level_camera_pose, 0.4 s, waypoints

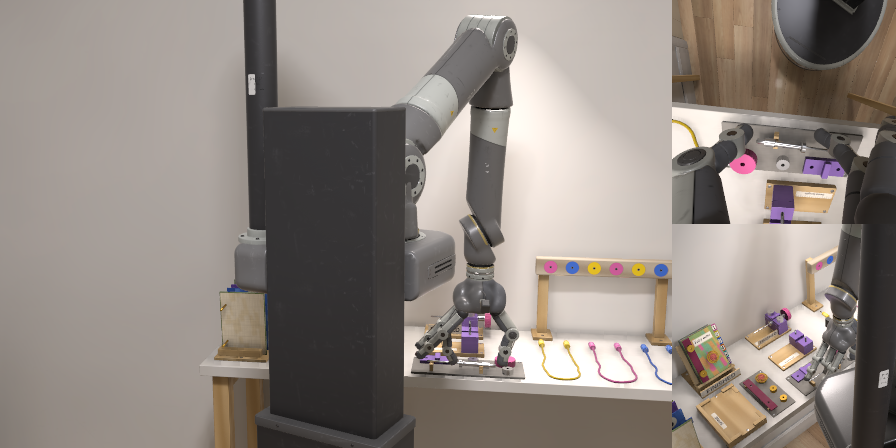R 304 573 1616, -1 100 0, -99 -1 10, 83, tips 0 -54 176, 30 123 158, 0 52 178, -30 123 158. Base. Camera 621, 0 17 99, 100 1 0
R576643654499600500401499510083t500500500i500500500m500500500r500500500 B500500500

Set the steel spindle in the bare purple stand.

R576648654498600500401498510083i500501499r500501499
